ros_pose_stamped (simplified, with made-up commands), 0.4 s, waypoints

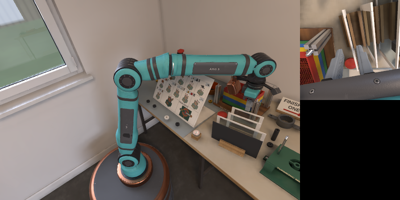R 633 -371 166, 0 0 -100, -96 -29 0, 26. Base. Camera -32 -697 754, 33 73 -60, 85 -51 -15
pose: {position: {x: 0.6333, y: -0.3711, z: 0.1661}, orientation: {x: -0.803, y: 0.596, z: 0.000, w: 0.001}}
gripper: {position: 0.0259}
base: {forward: 0.0000, left: 0.0000, turn_left: 0.000}

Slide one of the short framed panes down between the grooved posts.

pose: {position: {x: 0.6333, y: -0.3709, z: 0.1261}, orientation: {x: -0.803, y: 0.596, z: 0.000, w: 0.001}}
base: {forward: -0.0001, left: -0.0002, turn_left: 0.000}
